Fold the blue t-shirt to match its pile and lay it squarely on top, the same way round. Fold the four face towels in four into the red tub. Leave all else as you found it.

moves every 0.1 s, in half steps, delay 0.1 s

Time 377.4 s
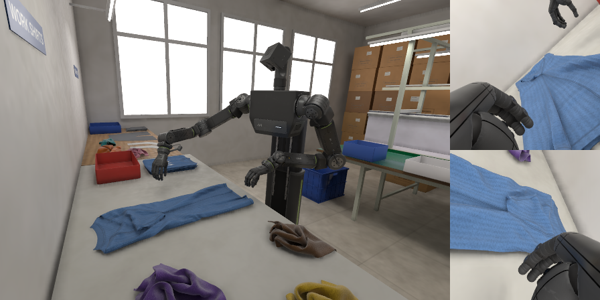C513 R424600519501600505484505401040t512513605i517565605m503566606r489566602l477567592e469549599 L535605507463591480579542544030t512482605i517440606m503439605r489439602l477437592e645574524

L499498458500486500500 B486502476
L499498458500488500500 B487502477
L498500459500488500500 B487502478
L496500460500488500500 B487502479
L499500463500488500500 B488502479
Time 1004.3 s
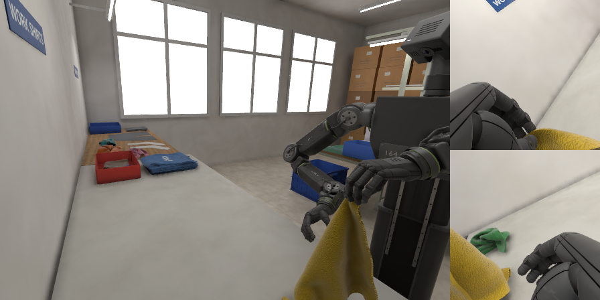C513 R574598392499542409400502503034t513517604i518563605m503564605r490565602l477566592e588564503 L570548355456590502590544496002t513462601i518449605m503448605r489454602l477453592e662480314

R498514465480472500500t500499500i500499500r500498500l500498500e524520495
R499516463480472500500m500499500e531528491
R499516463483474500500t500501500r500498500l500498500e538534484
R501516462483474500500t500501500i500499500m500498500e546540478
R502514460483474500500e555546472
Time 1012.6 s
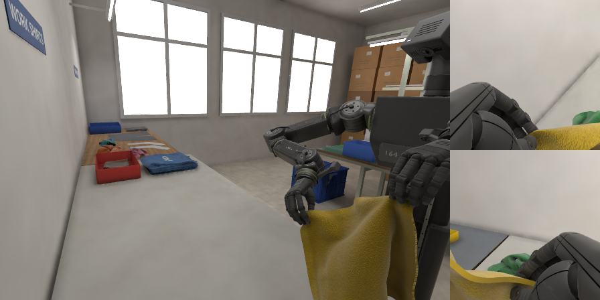C513 R554569374510580440415476453001t514535603i518549605m504548604r490544602l477546592e557540487 L578537334467594490589535530002t512462601i518449605m503448605r489454602l477453592e675474312

R493446510526494522500 L528514488501484496500
R495448509524494521500 L528516491500484497500
R497450509524494521500 L530518492500484497500e503518489
R500452508524494521500e481462476 L530520495500484497500e502528483
R502454507523494519500e481462476 L530524498501486496500e501528484
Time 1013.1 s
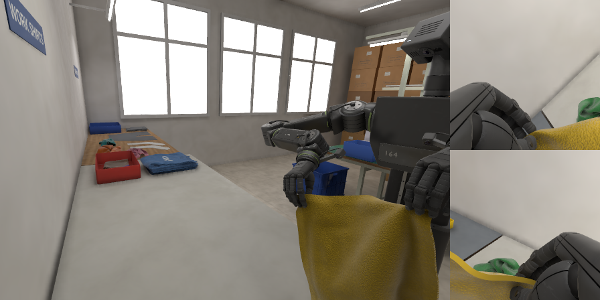C513 R552560377501589454421473446001t514535603i518549605m504548604r490544602l477546592e554533483 L582541332470595488586533539002t512463601i518449605m503448605r489454602l477453592e676477310

R504456507523494519500 L530526501501486496500
R507460507522494518500 L531528502501486496500
R510462507520494517500 L530528504501486496500
R511466508520494517500e487472476 L530530506501488496500
R513468507519496515500e487470473 L528530508500488497500
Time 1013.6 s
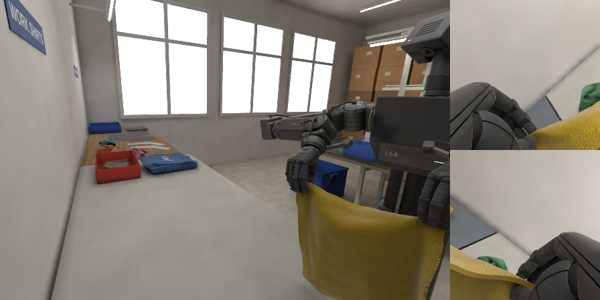C513 R553552379489595470427472438001t515535603i518549605m504548604r490544602l477546592e551527478 L589547332474596486582529549002t512463601i518449605m503448605r489454602l477453592e676481308

R516472507517496514500e488468475 L528532508500490497500
R517474505516496512500e488452475 L530532509500490497500
R517478505514496511500e488438483 L527532509500492497500
R511484505510498510500e493444485 L520522508500494497500i499511496
hold
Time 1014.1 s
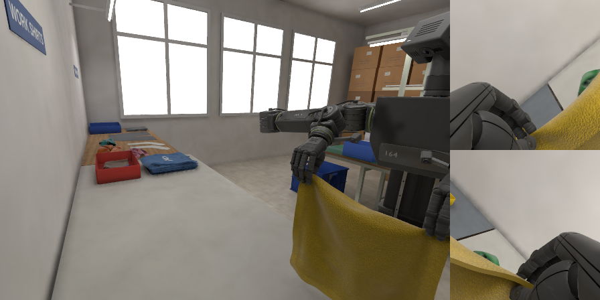C513 R555547380482596479431472433001t515535603i518549605m504548604r490544602l477546592e548518474 L594553333477596484580528554002t512463601i518449605m503448605r489454602l477453592e674484308

hold
hold
hold
hold
hold
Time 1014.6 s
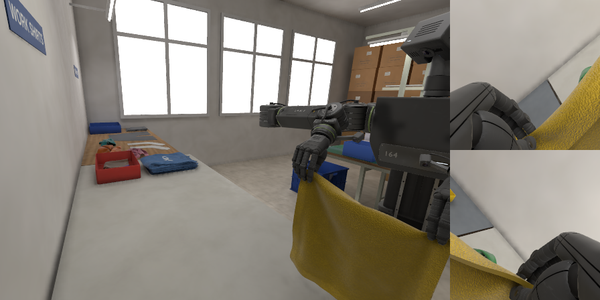C513 R555547380480596481432472433001t515535603i518549605m504548604r490544602l477546592e548516474 L594554334478596484579527554002t512463601i517449605m503448605r489454602l477453592e673484308

hold
B500498500
B498492498
B497483496
B495474494
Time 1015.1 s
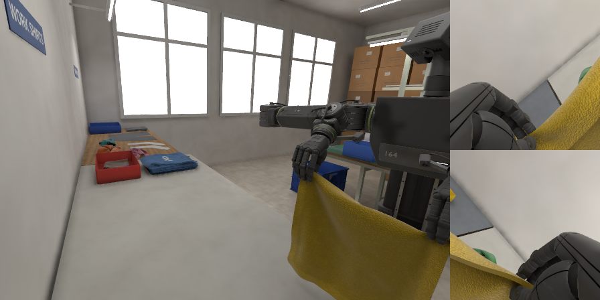C513 R555547381480596481431473433001t515535603i518549605m504548604r490544602l477546592e547516477 L594554335478596485579527554002t512463601i517449605m503448605r489454602l477453592e671484311

B493466493
B491458491
B491451489
B490446487
B488441486
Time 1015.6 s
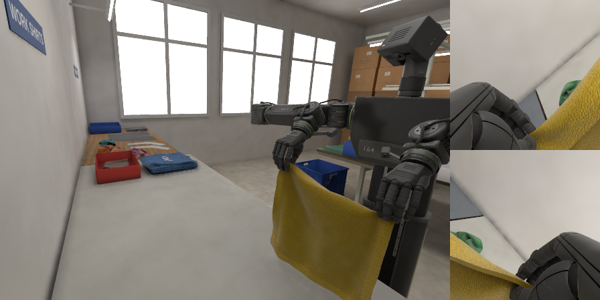C513 R541546408480596481429472435001t515535603i518549605m504548604r490544602l477546592e538516502 L579554359477596485581527551002t512463601i517449605m503448605r489454602l477453592e656484331

B487437486
B487434485
B486433484
B486432484
B486432485
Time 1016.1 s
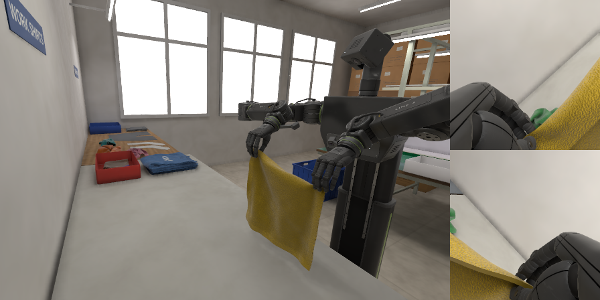C513 R526547442479596482426472439001t515535603i518549605m504548604r490544602l477546592e526516540 L561554392476596486584527547002t512463601i517449605m503448605r489454602l477453592e635484363

B487433485
B487436485
B488440486
L504498498501500501500 B489445488
R506498497 B490451489
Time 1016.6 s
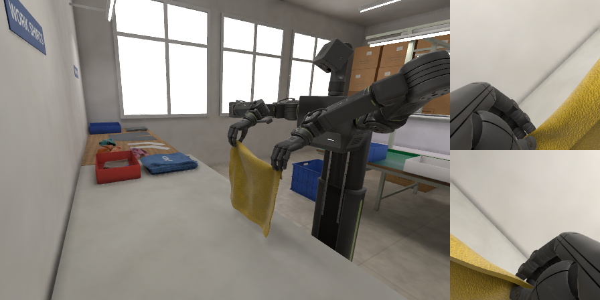C513 R510547483478596483422472443001t515535603i518549605m504548604r490544602l477546592e517516577 L542554431476596487586527542002t512463602i517449605m503448605r489454602l477453592e616484394

B491457490
B493465492
B495473494
B496481496
B498489497
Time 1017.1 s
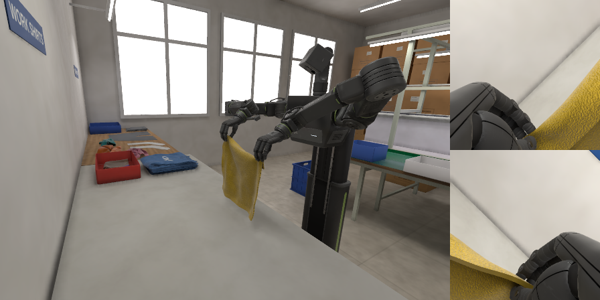C513 R504547502478596484421472445001t514535603i518549605m504548604r490544602l477546592e513516596 L534554450475596488587527540002t512463602i517449605m503448605r489454602l477453592e608484410

hold
hold
hold
hold
hold
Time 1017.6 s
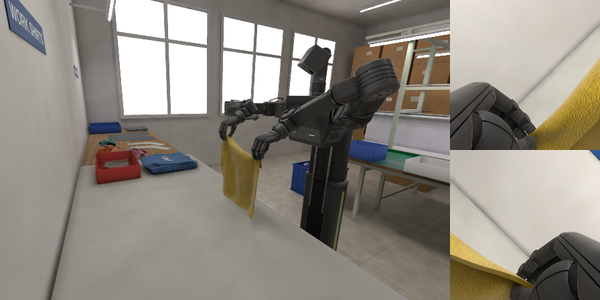C513 R503547503477596484421472445001t514535603i518549605m504548604r490544602l477546592e512516597 L533554450475596489587527540002t512463602i517449605m503448605r489454602l477453592e607484411

hold
hold
hold
hold
hold
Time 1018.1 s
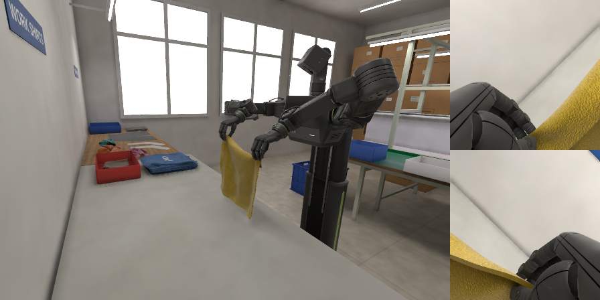C513 R503547504477596484421472446001t514535603i518549605m504548604r490544602l477546592e513516597 L533554451475596489588527540002t512463602i517449605m503448605r489454602l477453592e607484411

hold
hold
hold
hold
hold
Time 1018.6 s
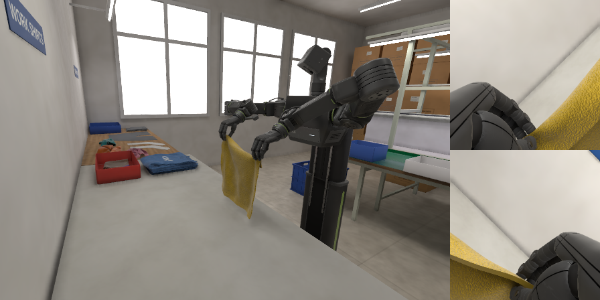C513 R503547504477596484421472445001t514535603i518549605m504548604r490544602l477546592e512516597 L533554451475596489588527540002t512463602i517449605m503448605r489454602l477453592e607484411

hold
hold
hold
hold
R471512486501500499500e496492493 L477506484501500499500
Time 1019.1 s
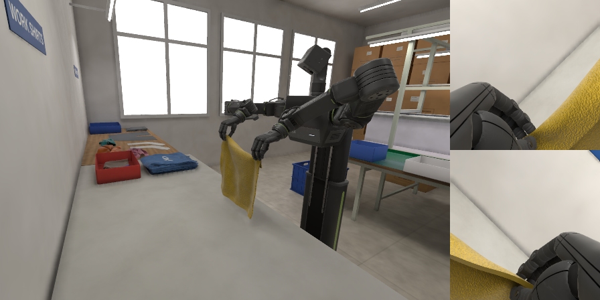C513 R503547504477596484421472445001t514535603i518549605m504548604r490544602l477546592e512516597 L533554451475596489588527540002t512463602i517449605m503448605r489454602l477453592e607484411

R436530466503500497500e490494479 L444516463501500496500
R377556435505500491500e480504445 L387542430503500491500e459548499
R335580409508500489500 L340572404504500487500e428566511
R315614398511500486500 L318612392507500484500t503488495
R324646400511500483500 L324644395508500483500e388622542
